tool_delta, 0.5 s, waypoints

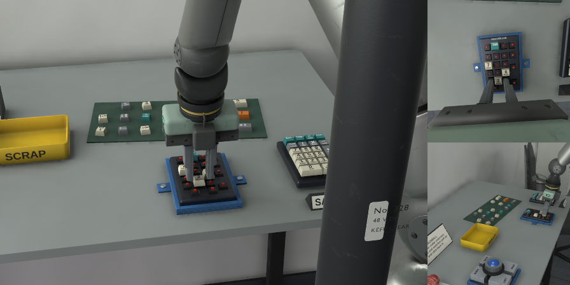R -22 595 905, -2 99 12, 98 0 18, 22. Camera 647, 0 51 86, 100 0 0

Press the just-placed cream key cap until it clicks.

R510500502500500500478
